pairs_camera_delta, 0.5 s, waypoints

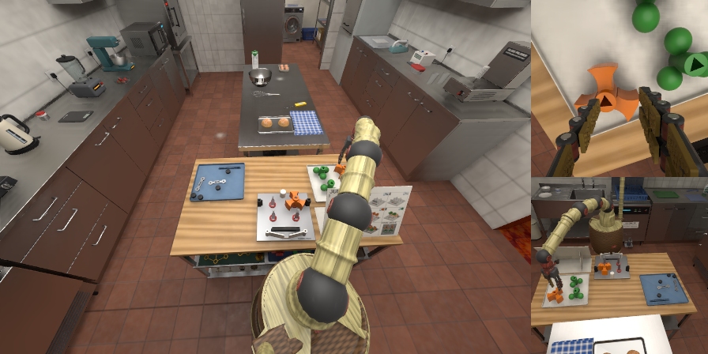R 514 -104 1141, 0 62 78, -95 -24 19, 50. Base. Camera 1793, 0 -62 -78

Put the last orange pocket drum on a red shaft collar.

position x=+27 y=+8 z=+23 rotation rx=+0.4 ry=+0.0 rz=-0.7 | base forward=+0 left=+0 turn_left=+0.0
